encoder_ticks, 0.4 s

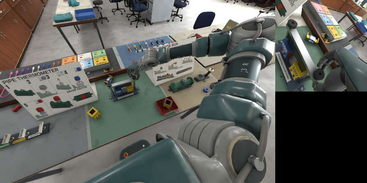R joints 113 61 -133 115 -113 31 -144, 518 -185 169, 0 0 -100, 86 50 0, 35, tips 15 22 124, 24 72 125, 7 72 126, -10 40 66, -21 39 59. Torso joints 794. Base. Head -24 57. Camera 117 -33 652, 49 -22 -84, -41 -91 0
3331,2740,534,3356,764,2405,409,35,15,22,124,24,72,125,7,72,126,-10,40,66,-21,39,59,794,0,0,2048,1774,2700

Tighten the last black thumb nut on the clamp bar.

3332,2740,534,3355,766,2405,407,24,15,27,124,24,67,125,7,66,126,-10,40,66,-22,39,59,794,0,0,2048,1775,2700
